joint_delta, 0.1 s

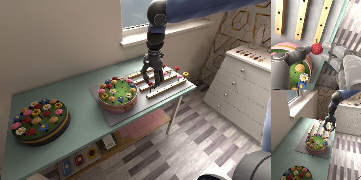R joints 128 46 -126 122 -71 17 -46, 646 -280 135, 1 0 -100, -89 -45 -1, 26, tips 0 -24 176, 15 24 178, -15 23 178. Torso joints 574. Base. Camera 135 -31 596, 70 -22 -68, -30 -96 0

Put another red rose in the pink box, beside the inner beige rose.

R533482518481478550497485t500515495i500488496m500487496 T498 B500500500
